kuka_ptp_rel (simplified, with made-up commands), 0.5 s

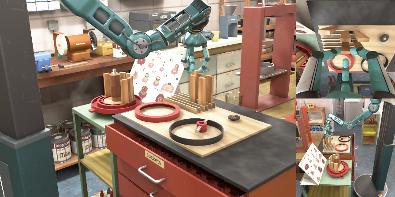R joints 28 41 78 39 -103 121, 565 -186 168, 0 0 -100, -70 -72 0, 30, tips 0 -23 153, 20 12 152, -20 12 153. Torso joints 834. Base. Camera -541 -871 481, 73 61 -32, 63 -77 -4

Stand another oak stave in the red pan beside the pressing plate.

PTP_REL {A1 0.01, A2 -0.84, A3 -1.77, A4 -0.35, A5 2.01, A6 -1.69}
GRIP(29.9)
